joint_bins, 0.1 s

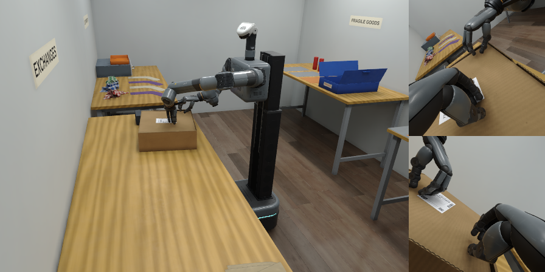R joints 9 45 -59 133 -36 -82 82, 467 -112 142, 50 -6 -86, 85 -13 51, 16, tips 17 30 123, 25 63 125, 6 63 124, -14 63 121. L joints 87 51 -91 86 135 -56 -62, 562 59 137, -9 1 -100, 14 99 0, 13, tips 16 -31 123, 25 -62 125, 6 -60 124, -14 -62 121. Torso joints 668. Base. Camera 900 1868 860, -26 -87 -41, -96 28 1

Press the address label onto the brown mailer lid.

129 128 130 133 131 124 123 65 128 128 128 128 128 128 128 128 128 128 128 128 131 131 129 131 128 126 131 34 128 128 128 128 128 128 128 128 128 128 128 128 128 128 128 128
